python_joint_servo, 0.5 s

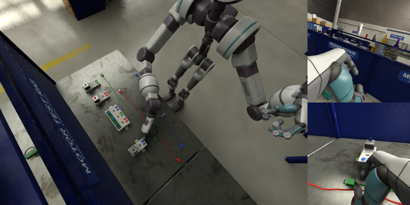R joints 57 9 -64 84 19 -54 77, 711 267 864, -1 54 -84, 100 3 0, 18, tips 24 31 134, 25 85 135, 8 55 93. L joints 18 53 64 132 71 -93 62, 422 563 1436, 70 -43 -58, -66 -70 -27, 17, tips 24 -32 133, 26 -85 135, 9 -55 93. Torso joints 537. Base. Camera 887 359 1969, -30 -25 -92, -77 64 8
right.servo_j([0.989, 0.148, -1.118, 1.472, 0.340, -0.942, 1.341])
right.gripper.move(0.018)
right.move_thumb(0.024, 0.031, 0.134)
right.move_index(0.025, 0.085, 0.135)
right.move_middle(0.008, 0.055, 0.093)
left.servo_j([0.322, 0.926, 1.123, 2.305, 1.231, -1.631, 1.091])
left.gripper.move(0.017)
left.move_thumb(0.024, -0.032, 0.133)
left.move_index(0.026, -0.085, 0.135)
left.move_middle(0.009, -0.055, 0.093)
torso.move(0.537)
base.move(0.000, 0.000, 0.000)

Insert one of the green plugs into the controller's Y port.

right.servo_j([1.018, 0.158, -1.138, 1.429, 0.455, -0.877, 1.228])
right.gripper.move(0.016)
right.move_thumb(0.024, 0.033, 0.134)
right.move_index(0.025, 0.083, 0.135)
left.servo_j([0.321, 0.926, 1.118, 2.303, 1.228, -1.627, 1.090])
left.move_thumb(0.024, -0.031, 0.134)
left.move_index(0.025, -0.084, 0.135)
left.move_middle(0.009, -0.054, 0.093)
